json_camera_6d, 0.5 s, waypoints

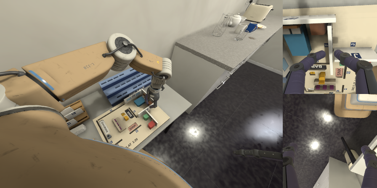R 391 227 307, 0 62 78, -88 -37 30, 126, tips 0 -74 146, 0 74 147. L 52 73 664, -15 66 73, 61 64 -46, 16, tips 0 17 146, 0 -16 146. Base. Head 29 52. Camera 662, 0 -62 -79
{"right": {"position": [0.391, 0.227, 0.307], "rotation": [-0.477, 0.690, -0.544, -0.879, -0.373, 0.298], "gripper": 0.126, "thumb": [0.000, -0.074, 0.146], "index": [0.000, 0.074, 0.147]}, "left": {"position": [0.052, 0.073, 0.664], "rotation": [0.777, -0.380, 0.502, 0.612, 0.645, -0.458], "gripper": 0.016, "thumb": [0.000, 0.017, 0.146], "index": [0.000, -0.016, 0.146]}, "base": [0.000, 0.000, 0.000], "head": [0.498, 0.902]}

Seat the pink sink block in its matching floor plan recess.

{"right": {"position": [0.392, 0.227, 0.307], "rotation": [-0.477, 0.690, -0.544, -0.879, -0.373, 0.298], "gripper": 0.126, "thumb": [0.000, -0.074, 0.146], "index": [0.000, 0.074, 0.147]}, "left": {"position": [0.052, 0.062, 0.649], "rotation": [0.776, -0.378, 0.506, 0.613, 0.644, -0.459], "gripper": 0.016, "thumb": [0.000, 0.017, 0.146], "index": [0.000, -0.016, 0.146]}, "base": [0.000, 0.000, 0.000], "head": [0.495, 0.903]}
